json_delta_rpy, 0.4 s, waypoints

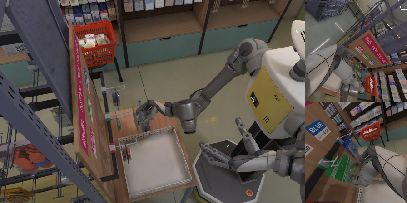R 650 -126 334, 87 18 -45, 10 -97 -21, 26, tips 13 19 134, 17 74 135, 7 48 68, -11 47 60. L 458 184 672, 22 -96 -18, -88 -28 38, 104, tips 9 10 133, 25 -112 135, 6 -113 135, -11 -113 131. Camera 712 420 1252, -13 -55 -82, -97 24 0

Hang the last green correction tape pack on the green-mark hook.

{"right": {"position": {"x": 18.0, "y": -4.0, "z": -1.3}, "rotation": {"roll": 0.7, "pitch": 0.4, "yaw": -1.0}, "grip": 0.11, "thumb": {"thumb_x": 1.0, "thumb_y": 13.0, "thumb_z": -2.0}, "index": {"index_x": 1.3, "index_y": -11.4, "index_z": -2.8}, "middle": {"middle_x": 0.0, "middle_y": -0.5, "middle_z": 0.4}, "ring": {"ring_x": 0.0, "ring_y": -0.5, "ring_z": -0.1}}, "left": {"position": {"x": -0.3, "y": 0.1, "z": 0.1}, "rotation": {"roll": 0.1, "pitch": 0.0, "yaw": 0.0}}}
